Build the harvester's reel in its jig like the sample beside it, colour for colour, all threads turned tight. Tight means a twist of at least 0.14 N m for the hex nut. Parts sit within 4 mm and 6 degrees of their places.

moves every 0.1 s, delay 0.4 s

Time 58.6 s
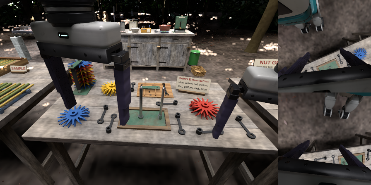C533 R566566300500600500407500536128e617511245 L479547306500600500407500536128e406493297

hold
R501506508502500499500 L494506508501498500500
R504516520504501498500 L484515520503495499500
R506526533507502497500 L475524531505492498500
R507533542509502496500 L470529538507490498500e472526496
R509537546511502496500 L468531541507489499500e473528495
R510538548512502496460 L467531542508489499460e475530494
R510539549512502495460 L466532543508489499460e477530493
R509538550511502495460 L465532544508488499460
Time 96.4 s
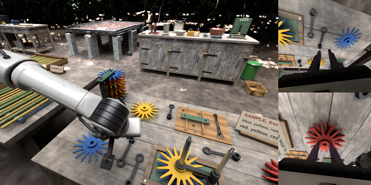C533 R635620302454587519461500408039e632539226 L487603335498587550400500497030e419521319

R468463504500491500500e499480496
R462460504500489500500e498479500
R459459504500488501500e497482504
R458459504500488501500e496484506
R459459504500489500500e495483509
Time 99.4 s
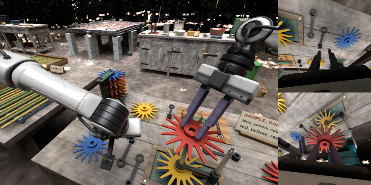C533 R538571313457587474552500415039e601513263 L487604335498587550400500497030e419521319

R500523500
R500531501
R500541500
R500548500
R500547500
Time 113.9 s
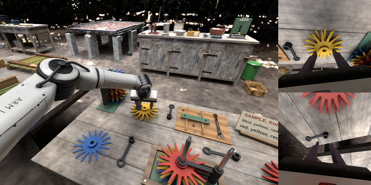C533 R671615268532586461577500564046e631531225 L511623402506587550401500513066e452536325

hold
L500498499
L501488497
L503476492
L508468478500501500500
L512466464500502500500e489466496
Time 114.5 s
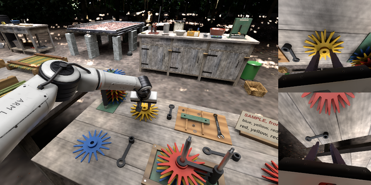C533 R671615268532586461577500564046e631531225 L511624402506587550401500513041e453537325

L514464458499503500500
L514464456499503500500
L515464455499502500500
L516463455499502500500
L516463455499503500500
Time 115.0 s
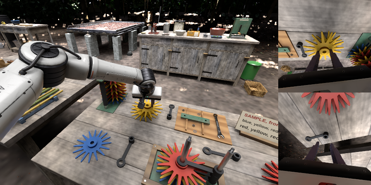C533 R671615268532586461577500564046e631531225 L515609390508586550401500516041e448526324

L516464454500503500500
L516463454500503501500
L516464454499503501500e508473486
L516466454499503500500
L517469452499503500500
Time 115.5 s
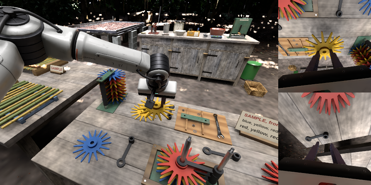C533 R671615268532586461577500564046e631531225 L523589366511586549402500521041e445511320

L518476449500503500500
L518485448500503500500
L517494451500503500500
L515500457499503500500
L511503466e517492490
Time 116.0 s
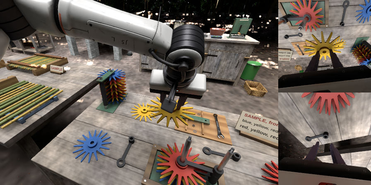C533 R671615268532586461577500564046e632531225 L532571340513587548404500526041e449497313

L508503476
L505502487500501500500
hold
hold
hold
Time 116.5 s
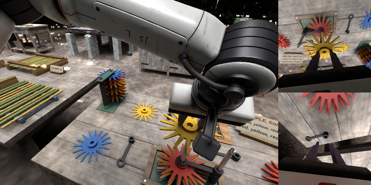C533 R671615268532586461577500564046e631531225 L540569317515587548405500530041e459491306

L500504501
L500509501
L500513500
L500515499
L500516500
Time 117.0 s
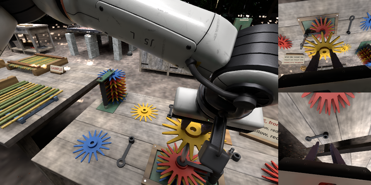C533 R671615268532586461577500564046e631531225 L541570315515587548405500531041e462490305

L499517500
L500521500
L500526499
L500534500
L500540500
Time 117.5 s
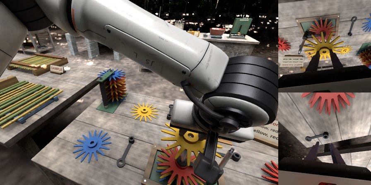C533 R671615268532586461577500564046e631531225 L541577315515587548405500531041e464493307

L500539500e514516505
L500533500e512513503
L500524500
L500517500
L500509500
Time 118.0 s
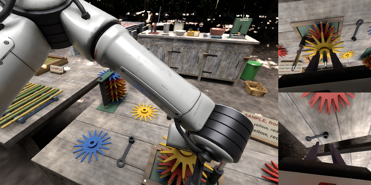C533 R671615268532586461577500564046e631531225 L540595315515587548405499531041e469500310

hold
hold
hold
hold
R499510501
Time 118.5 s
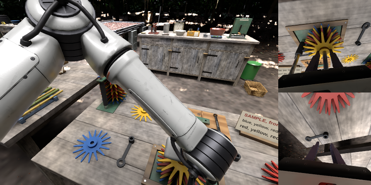C533 R671615268532586461577500564046e631531225 L541605315515587548405500531041e474505311

R499519502
R499523502e500515504 L500500500
R499523501e500516503
R500519500e500513502
R500512501501500500470e500507502 L500500500500500500515
R500506501
hold
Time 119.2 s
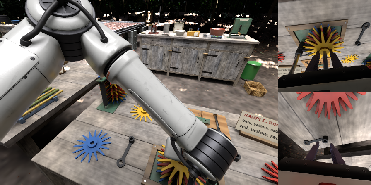C533 R670623268532586461577500564046e631535227 L540605315515587548405500531041e474505311

hold
hold
hold
R500497500 L499498499
R497488501500502500500 L498490496
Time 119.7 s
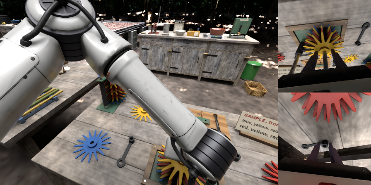C533 R670628268532587462577500564026e631539228 L541605315515587548405500531056e474505311

R491477502500504500500 L497482490
R475470507500510500500 L492484473
R459468511499517500500 L484492461499500500500
R452467514499521500500 L470498479494500502500
R450466514499522500500 L458501506489501504474
R449466515500521501500 L453503524486501505500e434504520
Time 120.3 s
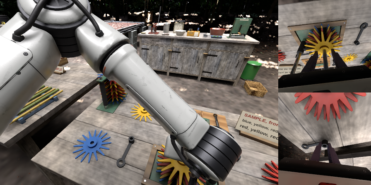C533 R669624269531587461578499562025e631537227 L540602314515587548405500531056e473503310

R449466515500521501500e491485517 L454505531486501505500e430510517
R450466514499522501500e488479518 L456508533486502505500e436516512
R450466515499522500500e486476518 L456514533487501505500
R450467515500521500500e486476515 L458521532488501505500
R450467515500521500500e487481513 L461526529489502505500
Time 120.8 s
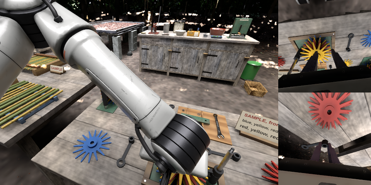C533 R643604276515587453596499530025e628531234 L522600308512593535405500532056e456501314

R450466516500522501500e488485512 L466527525490502504500
R450467517500522501500 L472525521492501504500
R449469517500522501500 L479520516494500503500
R448471517500522501500 L485514512496500502500
R446478518500524500500 L491507507
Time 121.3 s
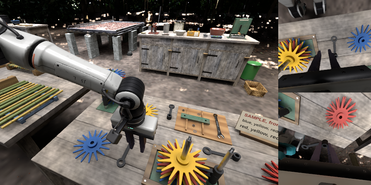C533 R616585284496587451599499490025e621519243 L499609326505599511406500535030e427512319

R444485519500525500500e488488509 L497502502500501501500
R448493518500523501500
R454499517500520501500
R465504513500516501500
R475504509500511500500
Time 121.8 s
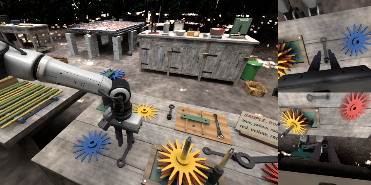C533 R587569294475587457586500449025e615512249 L489618334500600500407501536030e421520319

R487502505500506500500
R496501502
hold
hold
R501505500
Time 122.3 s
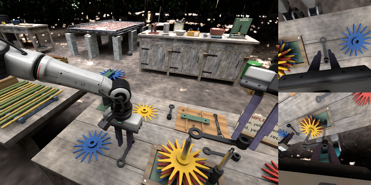C533 R564568302462587467565499424025e611510252 L489618334500600500407500537030e422520320

R502510501
R502512501
R501511500
R500511500501500500500
R500511500
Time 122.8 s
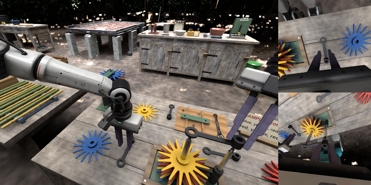C533 R564570303462587468563500423025e611510252 L489618334500600500407500537030e422520320

R500511500
R500512500
R500516500
R500522500
R500530500
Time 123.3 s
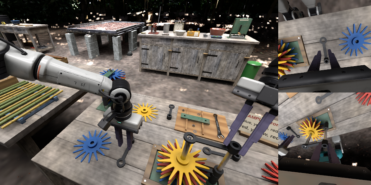C533 R564576303462587469563500423025e612513252 L489618334500600500407500537030e422520320

R501534500e501512505
R500532500
R500528500500500500500
R500521500
R500515500
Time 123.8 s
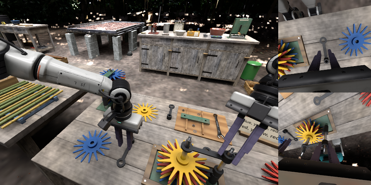C533 R564589303462587468564500423025e613517253 L489618334500600500407500537030e422520320

R500508500
hold
hold
hold
R500499500500500500515
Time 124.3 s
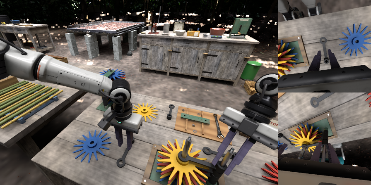C533 R564601303461587468564500423025e613523255 L489618334500600500407500537030e422520320

hold
R500500500
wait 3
R503496502500500500526
R507487505
R521489508501500499500
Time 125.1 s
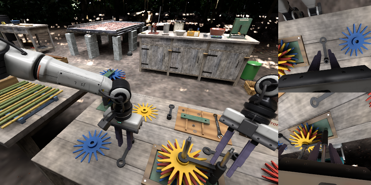C533 R564601303461587468564500423040e614523255 L489618334500600500407500537030e422520320

R540502511503500496500
R555512508505501493500
R560515501507501491500
R562515496509501490500e518496474
R563515493509501488500e517494472
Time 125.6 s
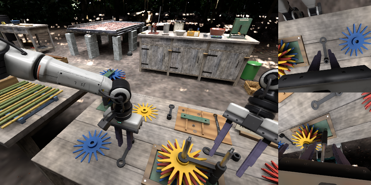C533 R568597305462587469564500423066e614522255 L489618334500600500407500537030e422520320

R563514493509501488500
R562514494509501488500
R559513494509501489500e516510472
R554511494508501490500
R545510495506501491500
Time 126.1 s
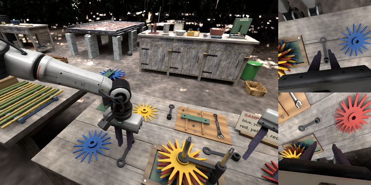C533 R601605305477596482562500422066e621522244 L489618334500600500407500537030e422520320

R535507497505500492500
R523504498503500495500
R510502499
hold
hold
